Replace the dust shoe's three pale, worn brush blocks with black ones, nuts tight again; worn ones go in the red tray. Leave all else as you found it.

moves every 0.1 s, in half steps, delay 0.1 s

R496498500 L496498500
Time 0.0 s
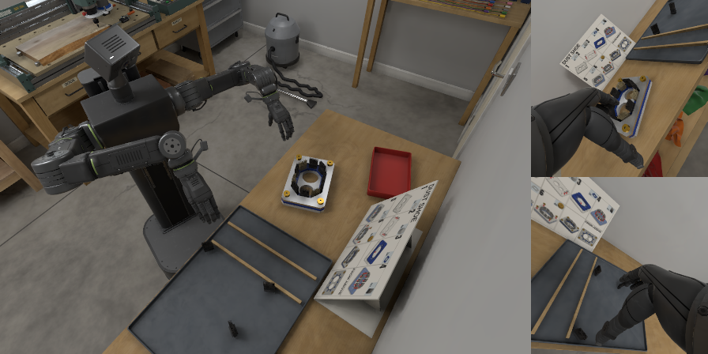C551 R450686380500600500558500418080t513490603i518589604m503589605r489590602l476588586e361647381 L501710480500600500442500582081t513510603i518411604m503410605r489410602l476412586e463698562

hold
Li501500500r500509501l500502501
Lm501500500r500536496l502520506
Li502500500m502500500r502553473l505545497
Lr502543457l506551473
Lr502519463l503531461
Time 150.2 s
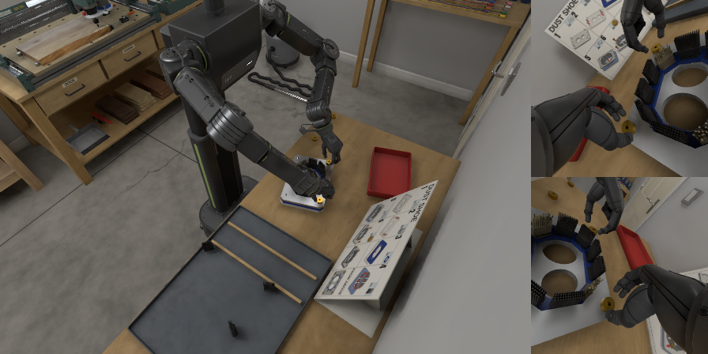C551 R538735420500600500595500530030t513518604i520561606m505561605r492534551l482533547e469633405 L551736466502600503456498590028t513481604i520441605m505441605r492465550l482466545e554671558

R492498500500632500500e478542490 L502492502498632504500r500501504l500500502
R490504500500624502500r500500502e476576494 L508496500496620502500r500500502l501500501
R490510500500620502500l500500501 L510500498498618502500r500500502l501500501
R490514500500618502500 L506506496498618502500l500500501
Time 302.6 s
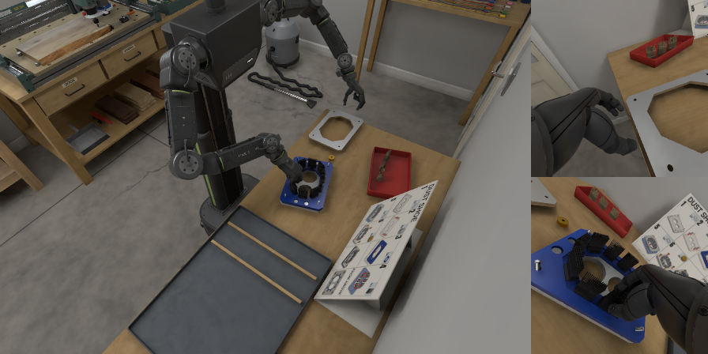C551 R514740445498600503592503461011t512526605i520549606m505551605r492536547l482535543e428682415 L588740551476591466413496549050t513492605i520429605m505429605r492466555l482467550e537650615

R498458500t500493499m500509500r500498505l500499504
R498448500i500506500m500505500r500499503
R498442502i500502500r500498503l501498503
R506442514r500499503l501499503
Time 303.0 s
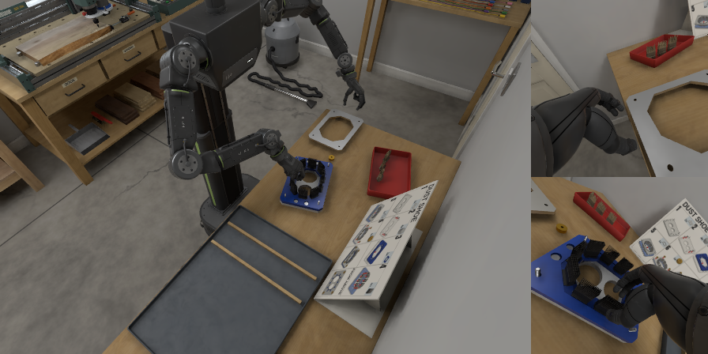C551 R514733446498600502592503461029t512519604i520561606m505560605r492534552l482534546e429680414 L588740551476591466413495549050t513492605i520429605m505429605r492466555l482467550e537650615

R517446530502500498500t500497501i500502500m500502500e534496499
R537458557510508496500t500492501i500507500m500508500e554514519
R554470583518516492500t500490500i500509500m500510500r500500501l500500501e571532539
R570484607526524488500l500500501
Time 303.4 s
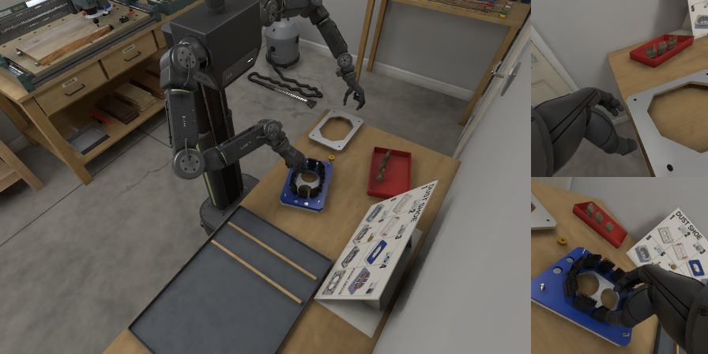C551 R518726451499600505592503460039t512514605i520565606m505565605r492533554l482533549e435681415 L588739551476591466413495549050t513492605i520429605m505429605r492466555l482467550e537650615

R578492623530530483500
R582496630534532481500
R583500632534534479500e576558607
R583508632536534477500e566552613
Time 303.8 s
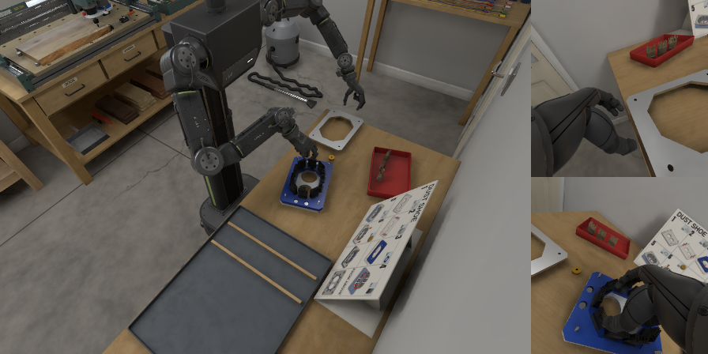C551 R530724470509598520585503447050t512508604i520570605m505571605r492533555l482533550e447691429 L588740551476591466413495549050t513492605i520429605m505429605r492466555l482467550e537650615

R580520626534534475500e556546615
R566548607524526482500e540538603
R550572581514516488500e528528585
R531580553e515518562
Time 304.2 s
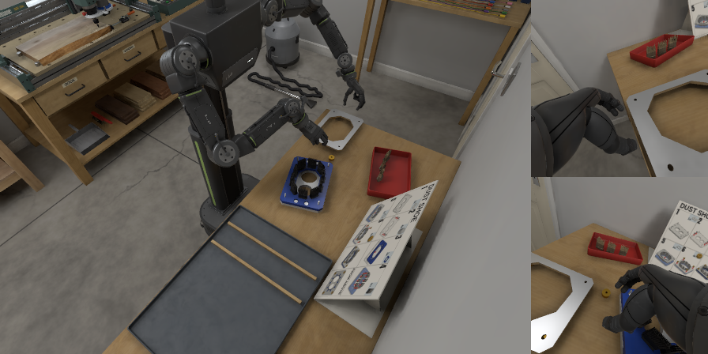C551 R543728489523592532575505434050t512508604i520570605m505571605r492533555l482533550e455697445 L588740551476591466413496549050t513492605i520429605m505429605r492466555l482467550e537649615

R517574532e507512542
R506550516
hold
hold
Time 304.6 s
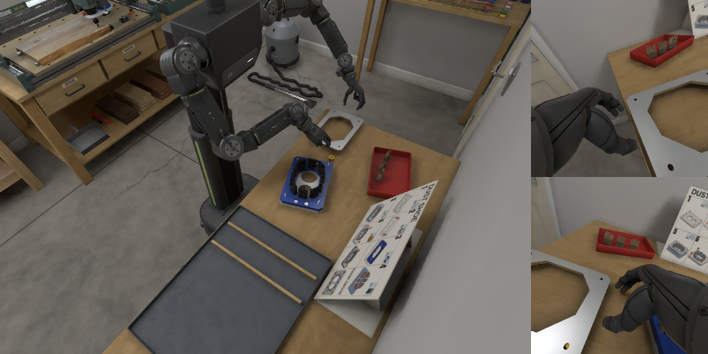C551 R547739494525591533574504433050t512508604i520570605m505571605r492533555l482533550e456698451 L588740551476591466413496549050t513492605i520429605m505429605r492466555l482467550e537649615

hold
hold
hold
R498512500 L496512498
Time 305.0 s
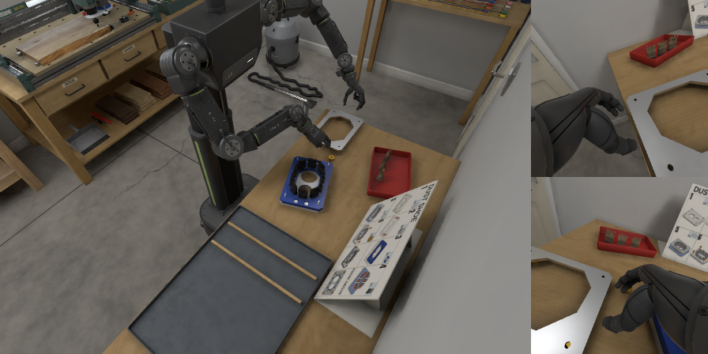C551 R547740494525591533574504433050t512508604i520570605m505571605r492533555l482533550e456698451 L588740551476591466413496549050t513492605i520429605m505429605r492466555l482467550e537649615

R500528500 L496526498
R500540502500500498500 L496540498
R500544502 L496544496
R502536506 L492538494
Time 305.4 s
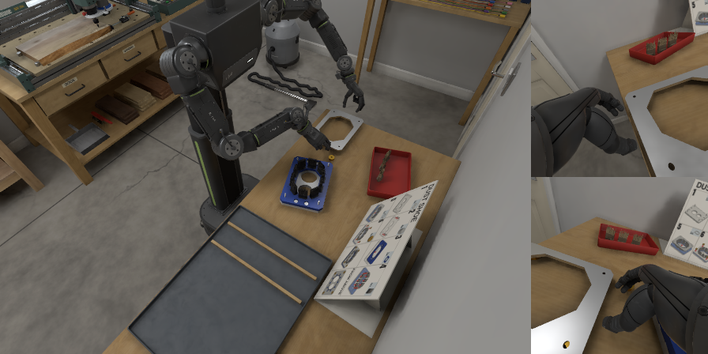C551 R547745495525591533574504433050t512508604i520570605m505571605r492533555l482533550e455699452 L587745551476591465413495549050t513492605i520429605m505429605r492466555l482467550e536655614

R504526508 L490526490500500498500
R506514512 L488514486
R508506514 L486506484
R508502518 L486502482
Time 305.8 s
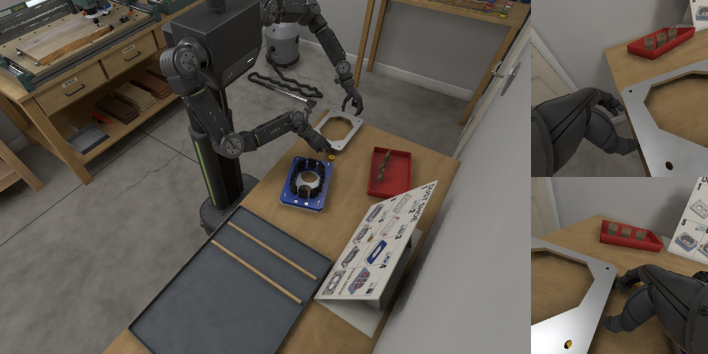C551 R548748496526591533574504433050t512508604i520570605m505571605r492533555l482533550e456699455 L586748549476591465413496549050t513492605i520429605m505429605r492466555l482467550e536658613

R508500516 L486498482
R506498512
Rt502500501 Li501500500
Rt504500501i502500500 Lt504500500
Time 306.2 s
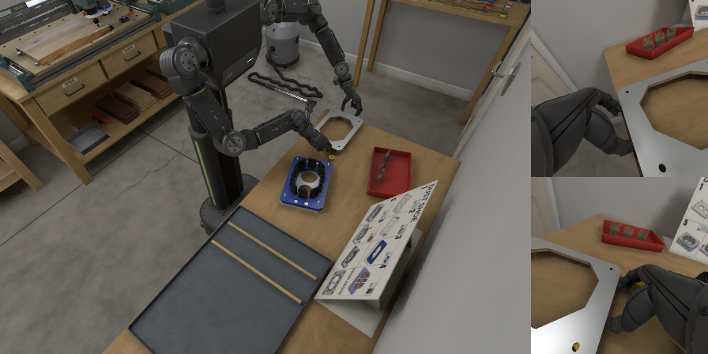C551 R549748497526591533574504432050t509508604i518570605m505571605r492533555l482533550e457699456 L585748548477591466413496549050t509492604i517429605m505429605r492466555l482467550e537657612

R502498508
Rt506500500 Lt506501500i503501500
Lt507501501
Rt507500500 Li504501500
Rt508500501i504500500 L492500490t508501501
Rt509500501 Lt509501500i505501500e486518502
Lt510501500i505502500e474530506
